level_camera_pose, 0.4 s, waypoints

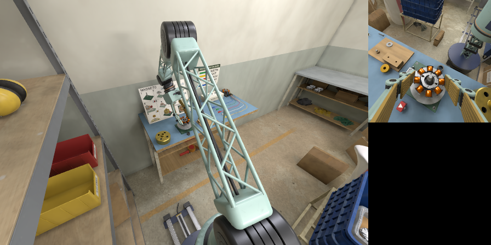R 2 655 831, 43 83 -35, -62 0 -78, 87. Base. Camera 745, 0 64 77, 100 0 0
R501664458543583465438500422087 B500500500

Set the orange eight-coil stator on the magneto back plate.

R501668458543584466438500421077
